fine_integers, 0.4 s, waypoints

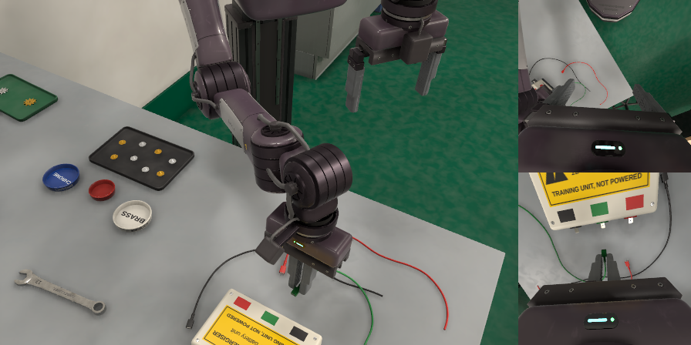R 639 -221 860, 5 -7 -100, -83 -56 -1, 8. L 503 -29 1062, 0 0 -100, 0 100 0, 110. Camera 993 -419 1476, -67 25 -70, 35 94 0
63931,-22123,85978,27414,-14552,1237,806,50265,-2924,106226,-7,-31409,-16,11000

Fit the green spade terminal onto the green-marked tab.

65075,-24728,85422,27985,-13500,1299,0,50303,-2957,106180,-5,-31402,-23,11000
